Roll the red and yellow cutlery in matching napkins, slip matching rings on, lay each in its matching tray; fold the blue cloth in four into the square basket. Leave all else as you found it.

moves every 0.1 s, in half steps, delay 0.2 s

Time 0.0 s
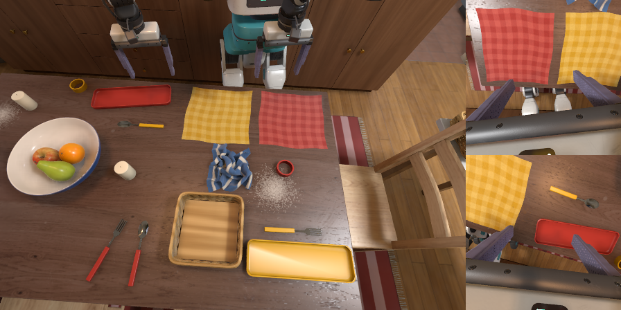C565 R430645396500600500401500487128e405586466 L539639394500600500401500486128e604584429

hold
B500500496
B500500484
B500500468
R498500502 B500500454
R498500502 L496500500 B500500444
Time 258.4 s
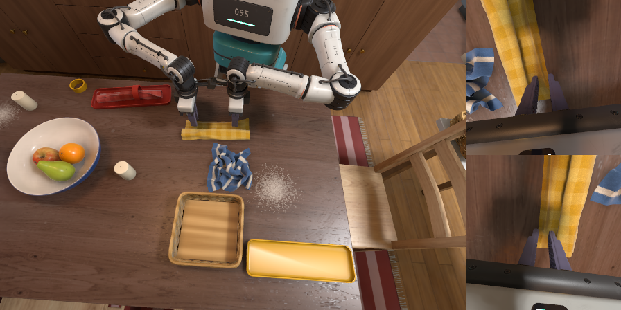C565 R464685374500600500496500400021e404617420 L505685374500600500504500600021e578619358

R500508500 L500506500
hold
L500502500
hold
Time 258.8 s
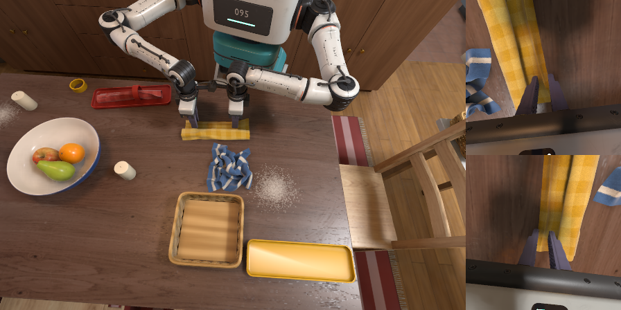C565 R464688374500600500496500400021e404619420 L505688374500600500504500600021e578621358

hold
R500502500500500500497 L500502500500500500497
hold
hold
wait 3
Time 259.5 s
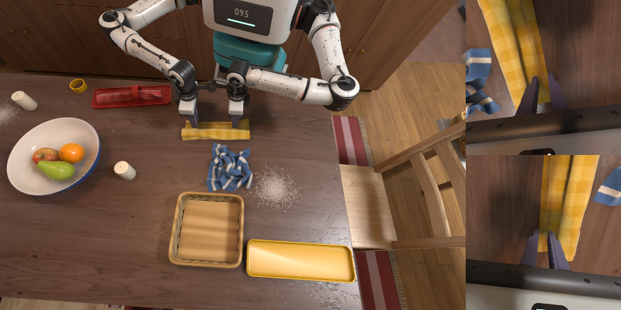C565 R464688374500600500496500400018e404619420 L505688374500600500504500600018e578621358

R500502500500500500497 L500502498500500500497
R500502498
R500502496500500500497 L500502496500500500497
R500502496 L500502494
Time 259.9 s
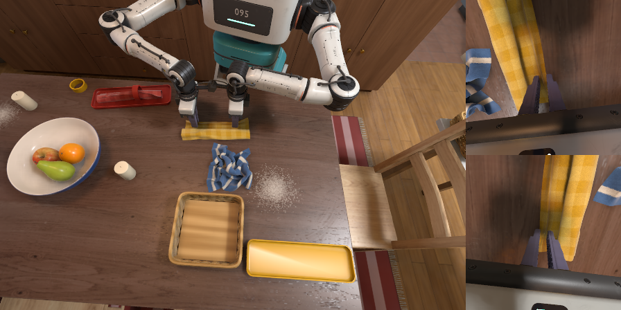C565 R464688374500600500496500400015e404619420 L505688374500600500504500600015e578621358

R500502496500500500496 L500502494500500500496
R500502496
R500502496500500500497 L500502496500500500497
R500502494 L498502494
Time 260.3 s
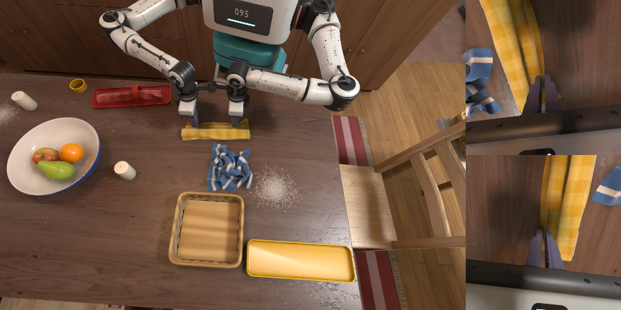C565 R464688373500600500496500400007e405619419 L505688373500600500504500600007e579621358

L498502494
R498504496 L500502494
R498502496500500500497 L500502494500500500497
R500502496
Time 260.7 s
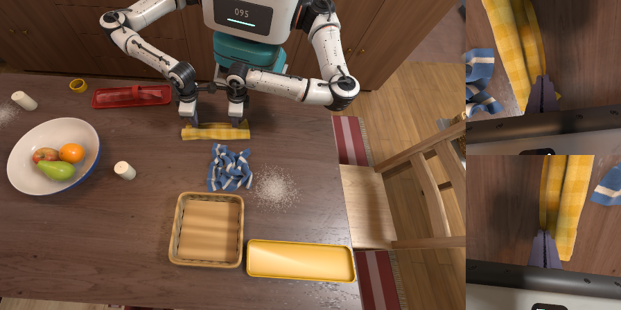C565 R464688372500600500496500400002e405619419 L505688372500600500504500600002e578621358

R500504496
R498502498500500500504 L500502498500500500504
hold
hold
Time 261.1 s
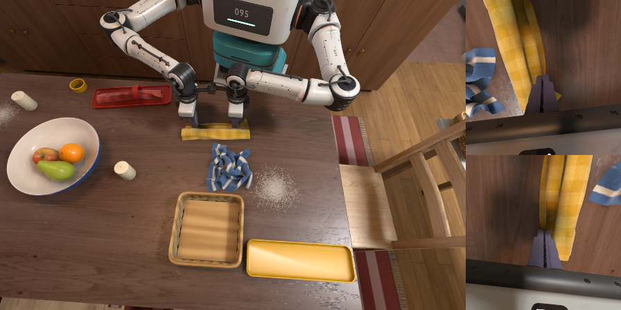C565 R464688371500600500496500400002e405619419 L505688372500600500504500600002e579621358

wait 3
R500500500 L500500498
R500496498 L500496498
R500488496 L500488498e496486500
R500482496502500500500 L500482496502500500500
R500480494504500500500 L498482494506500500500
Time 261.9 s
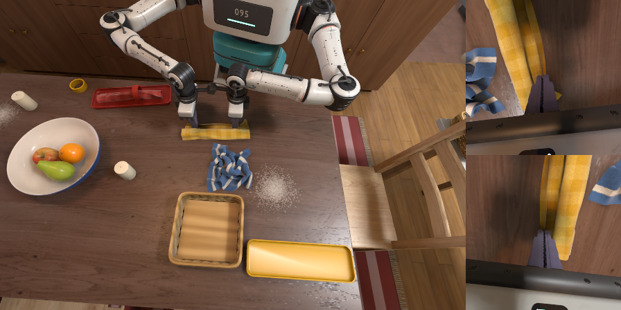C565 R463688371500600500496500400002e405619419 L505687371500600500504500600002e579620358

R500482490508500500500 L498482492508500500500
R500482488512500498500 L500480488512500498500
R498482488516500499500 L501482486514500499500
R499486486516500501500 L499486484516500499500
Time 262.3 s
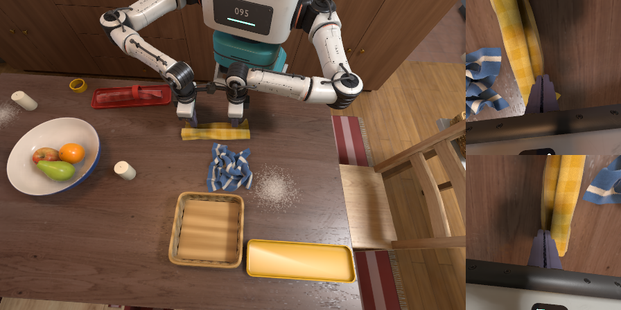C565 R463683369500600505496505400002e407616417 L504683370500600505504495600002e579618358

R499488482516500501500 L501490482516500499500
R499490482516500501500 L501492482516500499500
R501494482516500499500 L499494480516500501500
R499498480514500499500 L499498480516500501500
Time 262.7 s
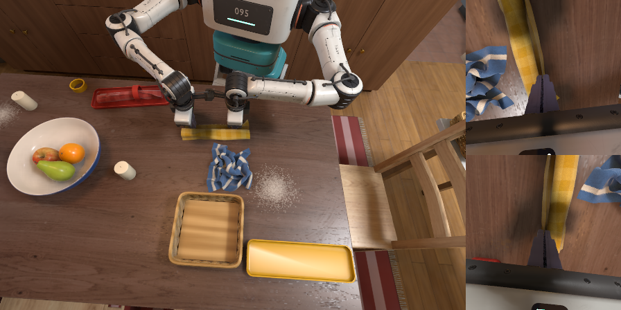C565 R463680366501598518496518402002e413615412 L505680366501598518504482598002e579618358

R499500480514500501500 L499500480514500499500
R499504480514500501500 L499504480512500498500
R499506480512500500500 L499506480512500500500
R499508480508500500500 L499508482510500500500
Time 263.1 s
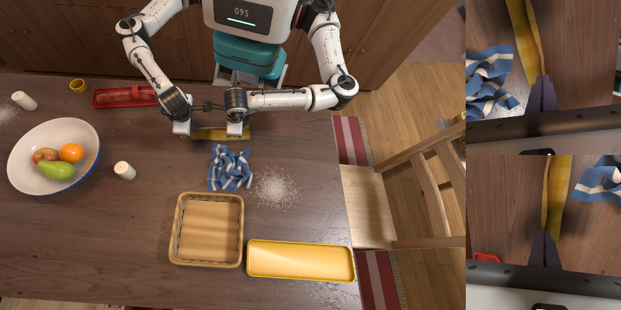C565 R463679361501595530496530405002e422615407 L504679362501596529504471595002e577619358

R501508484506500500500 L499506484508500500500
R500506490504500500500 L500506488
R500504494502500500500 L500504492502500500500
R498502498502500500500
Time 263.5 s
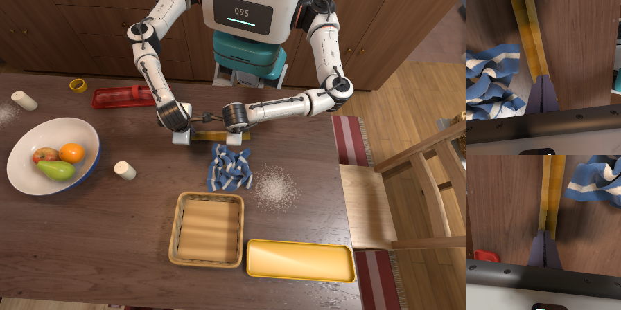C565 R463681358502593536496536407002e431616402 L504681358501593537504463593002e574621358

hold
hold
L500500500500500500513
hold
hold
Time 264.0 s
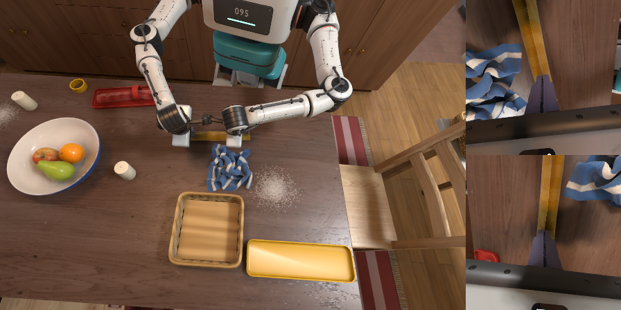C565 R463682357502593537496538407002e433617402 L504681357501593537504463593002e574622358

hold
hold
hold
hold
hold
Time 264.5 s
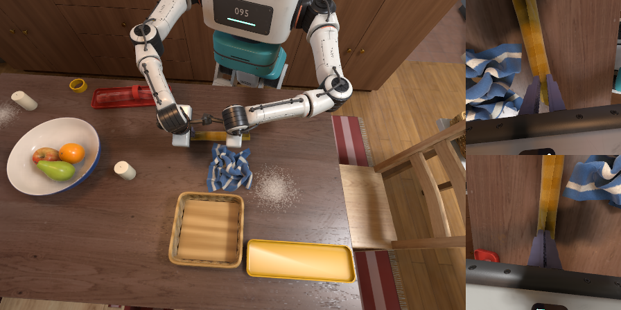C565 R463682357502593537496537407002e433617402 L504681357501593537504463593015e574622358

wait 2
L500502498
L500502496496500500500
L500502494494500500500
L498502492494500500500
L498502490492500500500
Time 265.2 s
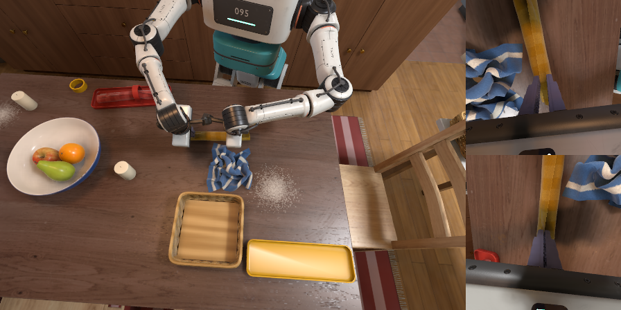C565 R463682357502593537496537407002e433617402 L504682357501594535504465593015e574622358

L498502488488500500500
L501500486484500501500
L501498484480500501500
L501496484476500501500
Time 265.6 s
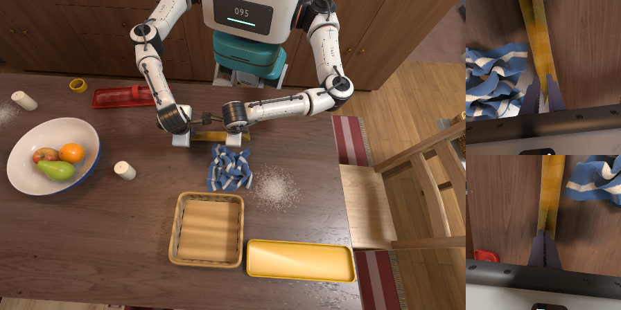C565 R463682357502593537496537407002e433617402 L504682354501596528504472596015e574621358

L499488486476500501500e510474498
Re502494500 L498478490478500501503e510474496
L496470496482500503500e514480501
L492468502486500507511
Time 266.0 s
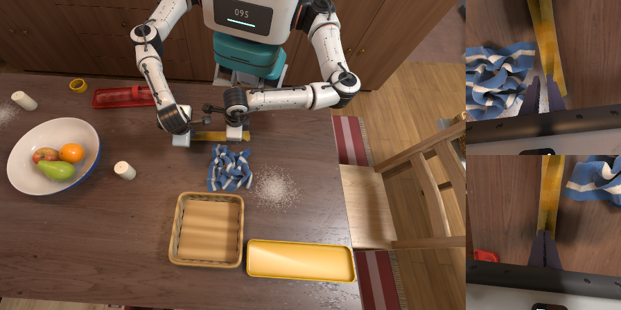C565 R463682357502593537496538407002e433617402 L504680351501599511504489599015e577617358

L484472507492500512500
L473476513495498520511
L463482519499498526500
L459488520501500528510
